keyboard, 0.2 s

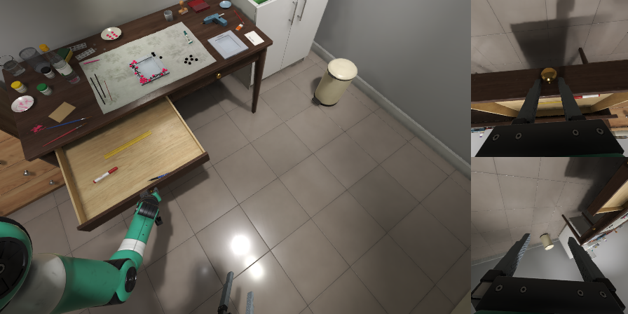R 14 684 -99, 15 71 69, -65 -46 61, 80. L -374 876 228, -33 81 49, -83 0 -56, 35. Base. Camera 921, 0 91 42, 100 0 0

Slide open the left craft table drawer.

L> d4 r14 s6 z7
